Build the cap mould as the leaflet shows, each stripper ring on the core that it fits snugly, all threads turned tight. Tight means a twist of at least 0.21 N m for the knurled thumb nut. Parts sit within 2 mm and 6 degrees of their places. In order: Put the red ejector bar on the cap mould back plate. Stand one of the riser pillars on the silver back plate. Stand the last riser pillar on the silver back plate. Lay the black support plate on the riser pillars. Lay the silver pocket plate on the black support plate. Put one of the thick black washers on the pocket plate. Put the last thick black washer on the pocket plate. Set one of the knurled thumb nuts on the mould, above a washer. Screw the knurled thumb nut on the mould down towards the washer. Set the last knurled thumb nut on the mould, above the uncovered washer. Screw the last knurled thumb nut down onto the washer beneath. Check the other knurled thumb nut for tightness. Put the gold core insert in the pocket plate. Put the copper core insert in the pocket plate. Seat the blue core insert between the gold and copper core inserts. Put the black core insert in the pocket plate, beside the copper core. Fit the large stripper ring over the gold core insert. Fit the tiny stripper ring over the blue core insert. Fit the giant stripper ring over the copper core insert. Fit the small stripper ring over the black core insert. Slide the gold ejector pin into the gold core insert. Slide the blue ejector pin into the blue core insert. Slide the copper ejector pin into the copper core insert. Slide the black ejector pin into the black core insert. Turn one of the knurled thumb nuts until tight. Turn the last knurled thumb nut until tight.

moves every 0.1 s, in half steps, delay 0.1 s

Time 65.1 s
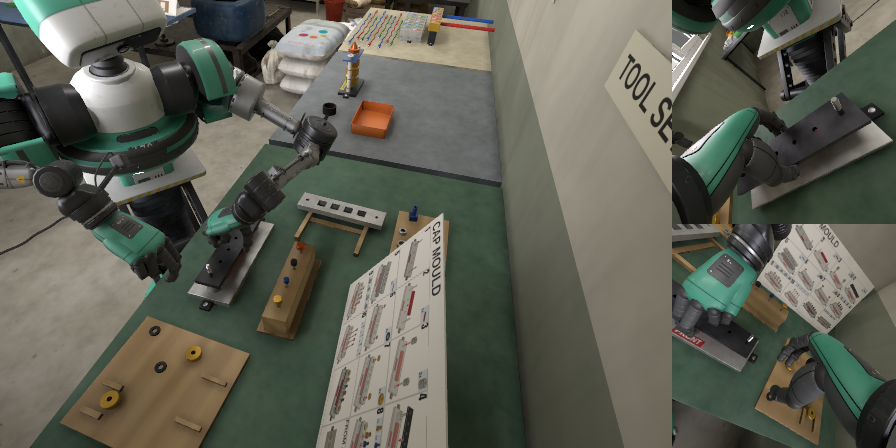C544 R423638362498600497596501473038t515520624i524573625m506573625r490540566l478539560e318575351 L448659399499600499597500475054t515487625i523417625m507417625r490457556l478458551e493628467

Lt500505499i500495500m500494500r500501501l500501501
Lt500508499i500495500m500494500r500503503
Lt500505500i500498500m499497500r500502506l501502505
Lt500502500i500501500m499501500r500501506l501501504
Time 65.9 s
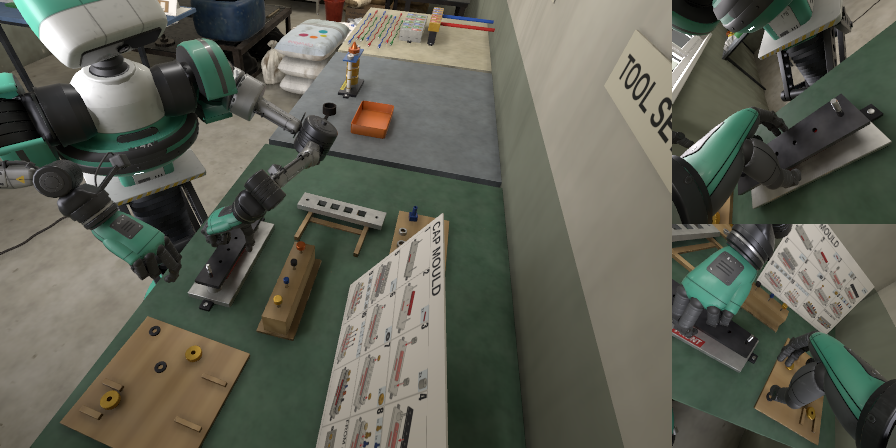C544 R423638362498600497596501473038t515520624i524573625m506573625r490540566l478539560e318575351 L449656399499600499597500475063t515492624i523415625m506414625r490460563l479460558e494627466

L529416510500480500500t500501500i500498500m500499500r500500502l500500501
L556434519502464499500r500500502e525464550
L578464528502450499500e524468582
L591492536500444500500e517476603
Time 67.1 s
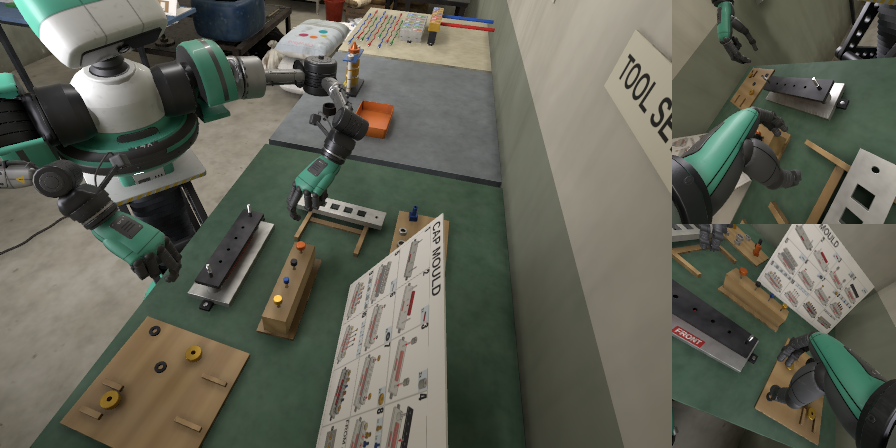C544 R423638362498600497596501473038t515520624i524573625m506573625r490540566l478539560e318575351 L496648424499600500568501573065t515493624i523413625m506413625r490460566l478461559e491599521

L569526573502450499500
L559532567502458499500
L547536555500466500500
L530532534500480500500
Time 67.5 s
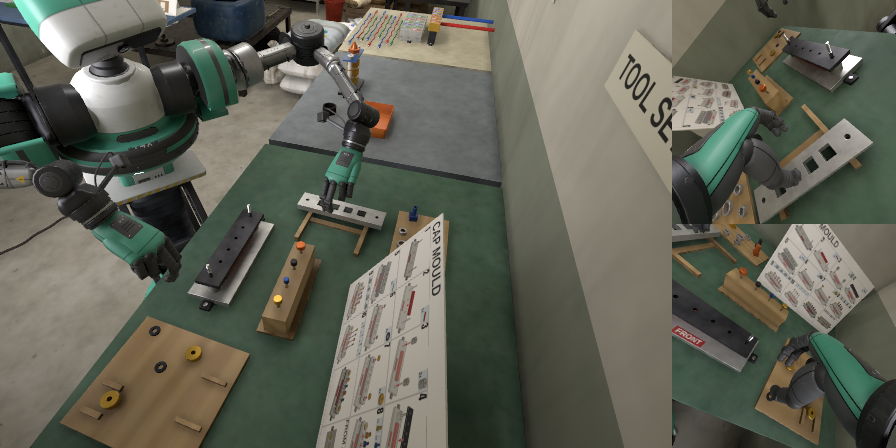C544 R423638362498600497596501473038t515520624i524573625m506573625r490540566l478539560e318575351 L510654439499600500539501592065t515493624i523413625m506413625r490460566l478461559e483586531

L512522516500490500500
L502514504
L500508500
hold
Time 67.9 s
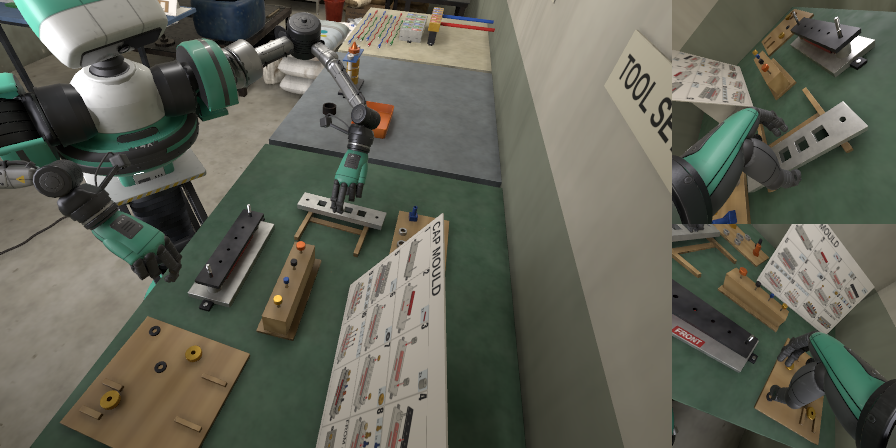C544 R423638362498600497596501473038t515520624i524573625m506573625r490540566l478539560e318575351 L513659442499600499532501595065t515493624i523413625m506413625r490460566l478461559e483585531

hold
hold
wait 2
L498514496502500499500
L497528495
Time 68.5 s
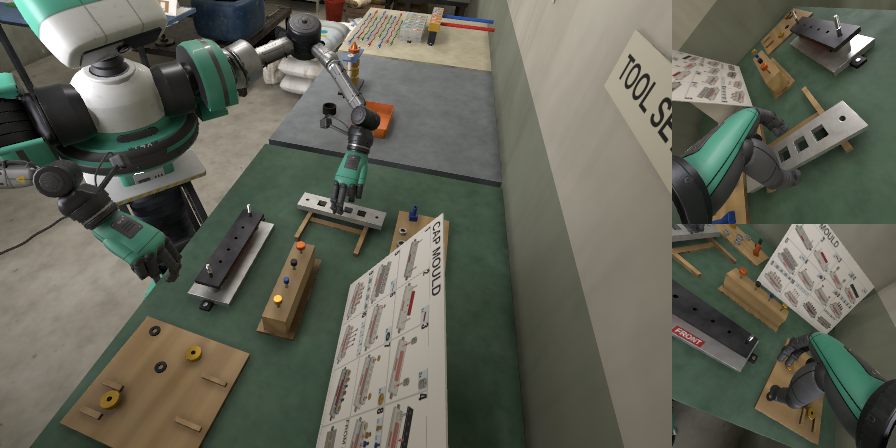C544 R423638362498600497596501473038t515520624i524573625m506573625r490540566l478539560e318575351 L513659442499600500532501595065t515493624i523413625m506413625r490460566l478461559e483586531

L500532496
L500526500
L500516500
L500504500
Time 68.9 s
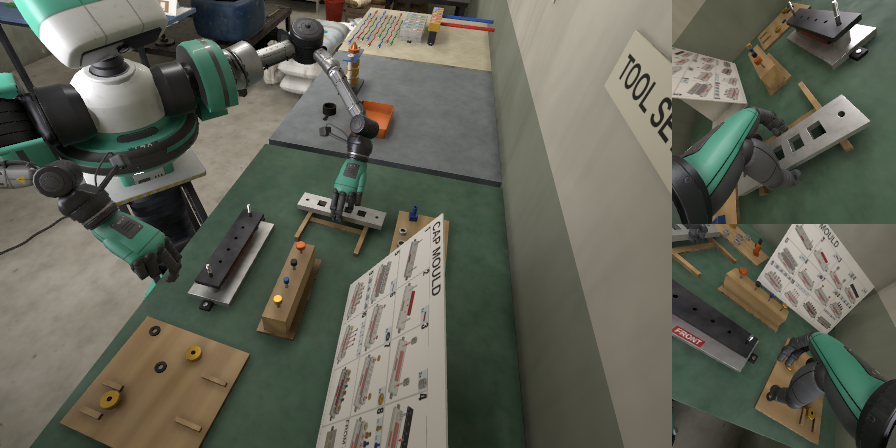C544 R423638362498600497596501473038t515520624i524573625m506573625r490540566l478539560e318575351 L513666441499600500532500595065t515493624i523413625m506413625r490460566l478461559e485588530

hold
Lt500496500i500503500m500503500
Lt500493500i500505500m500505500
Li500505500
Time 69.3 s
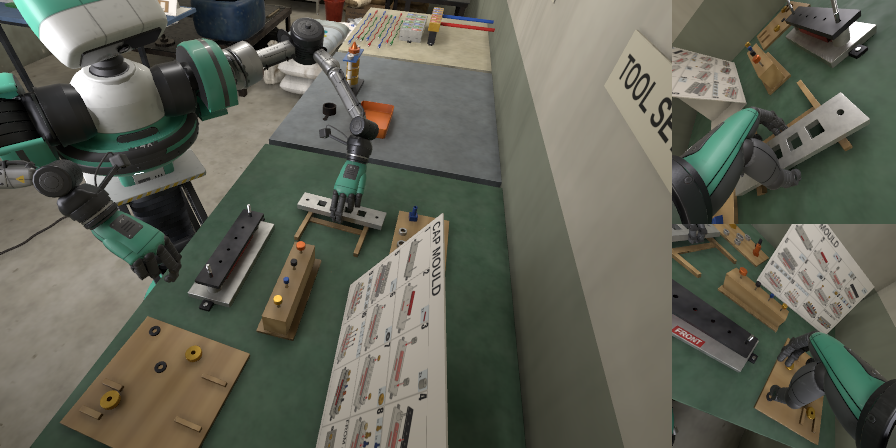C544 R423638362498600497596501473038t515520624i524573625m506573625r490540566l478539560e318575351 L513666441500600500532500595059t515490624i523415625m506416625r490460566l478461559e485588530

Lt500495500i500505500m500505500
Lt500496500i500501500m500500501
Lt500500501m500501500
Lt501487499i500507500m500507499r500500499l501500499
Lt502473495i499514499m500514497r500500497l501500497
Lt503463490i499519497m500519495
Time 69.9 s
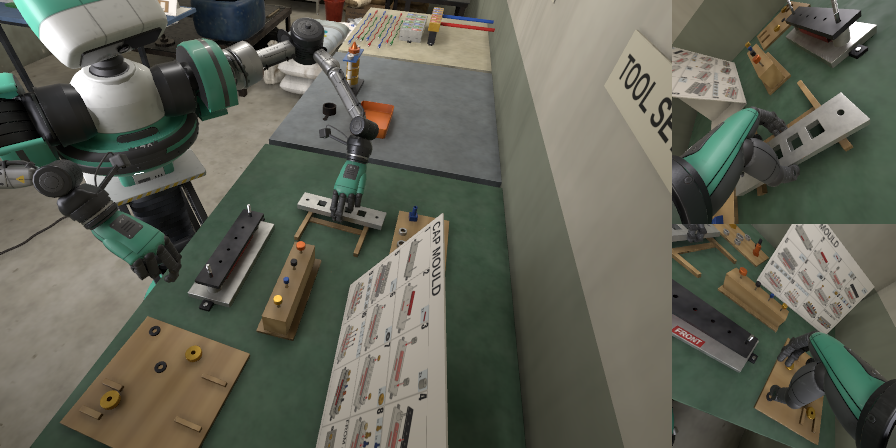C544 R423638362498600497596501473038t515520624i524573625m506573625r490540566l478539560e318575351 L513666441500600500532500595051t515485624i524419626m506418626r490460565l479461558e485588530

Lr500500497
Lt503463489i498521496m499520494r500500497l500500498
Ll501500498
Lr500500497l501499498
L500496500r500500497l500499498
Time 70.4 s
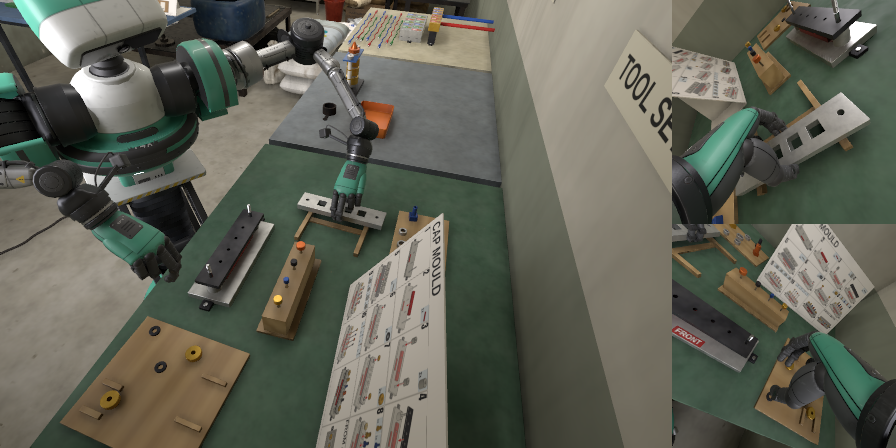C544 R423638362498600497596501473038t515520624i524573625m506573625r490540566l478539560e318575351 L513666441500600500532500595050t515484624i523419625m506419625r490460561l479460555e485588530

L500486500
L496472497500502500500r500499497l500500498
L488450490499508498500
L476434483497516499500l500499498
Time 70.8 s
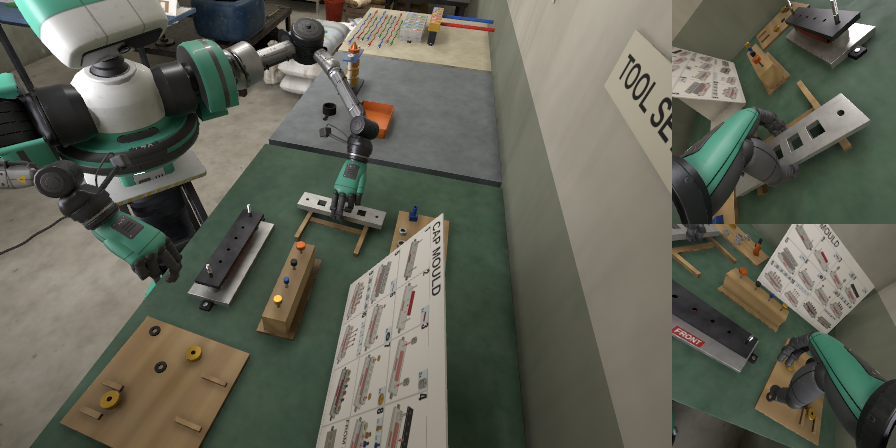C544 R424638362498600497596501473038t515520624i524573625m506573625r490540566l478539560e318575351 L513664441499600501533499594050t515484625i523419625m506419625r490460558l479460553e484587530

L455418471498528501500
L438418459500538500500r500499499
L429430450500544500500
L424446446500546500500
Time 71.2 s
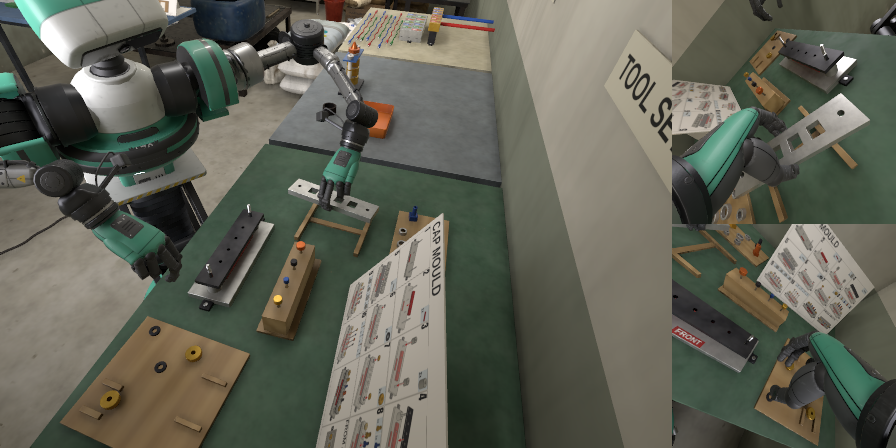C544 R423637362498600497596501473038t515520624i524573625m506573625r490540566l478539560e318575351 L502649434500600501554500584050t515484625i523420625m506420625r490459556l478459551e487592527

L423456442498548501500t503462488m500519495r499498499
L419466439498548501500
L417478436498548501500e537576406
L416486434500548500500
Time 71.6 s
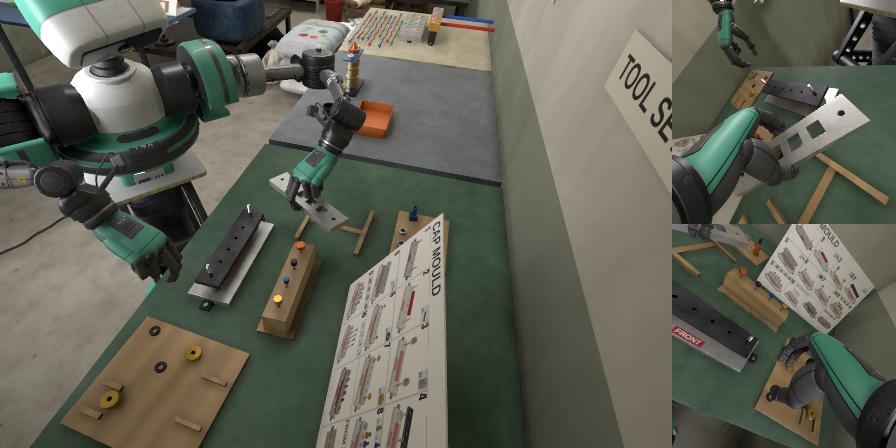C544 R424638362498600497596501473038t515520624i524573625m506573625r490540566l478539560e318575351 L486643421500600500580500560050t515484625i523420625m507420625r490457556l478459551e496609510

L414486438500552500500
L413482445498554501500
L413474454498556501500
L416468461500556500500
